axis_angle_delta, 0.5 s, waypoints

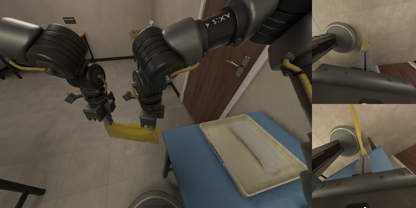R 375 18 994, 0 1 -100, 99 -14 -1, 2. L 402 196 995, -1 0 -100, 99 -14 -1, 2. Base. Head 0 43. Camera 134 0 1346, 73 0 -68, 0 -100 0

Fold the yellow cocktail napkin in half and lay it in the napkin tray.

right position: -0.1 0.0 0.0; rotation: -0.22 -0.90 0.37 0.1; gripper: 0.0
left position: -0.1 0.0 0.0; rotation: 0.14 -0.92 0.36 0.1; gripper: 0.0
base: 9.6 0.0 0.0
head: -0.2 0.0
